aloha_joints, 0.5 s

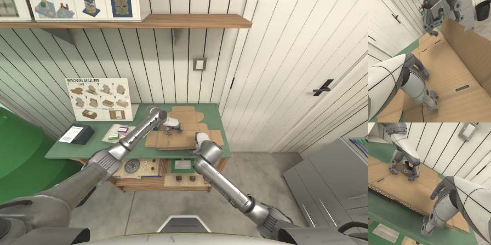R joints 8 16 -44 113 -16 -68 54, 541 -73 42, 20 14 -97, 98 1 21, 32, tips 14 16 123, 16 81 124, 6 47 80, -11 44 71. L joints 37 19 -34 80 61 -71 -44, 646 64 7, 1 0 -100, -18 98 0, 26, tips 15 -22 122, 17 -80 123, 6 -47 80, -11 -44 71. Torso joints 859. Base. Head 0 48. Camera 127 0 696, 67 0 -74, 0 -100 0
[0.638, 0.334, -0.586, 1.393, 1.064, -1.242, -0.767, 0.25, 0.015, -0.022, 0.122, 0.017, -0.080, 0.123, 0.006, -0.047, 0.080, -0.011, -0.044, 0.071, 0.131, 0.282, -0.764, 1.966, -0.274, -1.193, 0.942, 0.31, 0.014, 0.016, 0.123, 0.016, 0.081, 0.124, 0.006, 0.047, 0.080, -0.011, 0.044, 0.071, 0.859, 0.000, 0.000, 0.000, 0.000, 0.837]

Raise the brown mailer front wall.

[0.639, 0.325, -0.600, 1.357, 1.055, -1.232, -0.781, 0.34, 0.015, -0.019, 0.124, 0.015, -0.093, 0.127, 0.006, -0.047, 0.080, -0.011, -0.044, 0.071, 0.268, 0.258, -0.701, 1.833, -0.172, -1.172, 0.911, 0.15, 0.016, 0.025, 0.122, 0.017, 0.081, 0.123, 0.006, 0.047, 0.081, -0.011, 0.044, 0.071, 0.858, 0.000, 0.000, 0.000, 0.000, 0.836]
